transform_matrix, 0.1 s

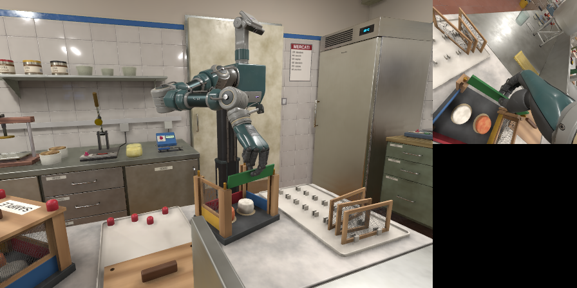R 544 -369 195, -14 -3 -99, 99 4 -14, 1, tips 15 39 124, 24 55 125, 7 55 125, -10 42 56, -22 41 51. Base. Camera 1026 -809 406, -82 53 -19, 55 84 -2
matrix: -0.043 0.989 -0.144 0.544 0.999 0.039 -0.032 -0.369 -0.026 -0.145 -0.989 0.195; gripper: 0.001; thumb: 0.015 0.039 0.124; index: 0.024 0.055 0.125; middle: 0.007 0.055 0.125; ring: -0.010 0.042 0.056; little: -0.022 0.041 0.051
base: 0.000 0.000 0.000

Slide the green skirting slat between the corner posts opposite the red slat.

matrix: -0.051 0.992 -0.119 0.545 0.998 0.047 -0.033 -0.369 -0.027 -0.120 -0.992 0.193; gripper: 0.000; thumb: 0.016 0.049 0.121; index: 0.023 0.051 0.123; middle: 0.006 0.051 0.123; little: -0.021 0.041 0.051
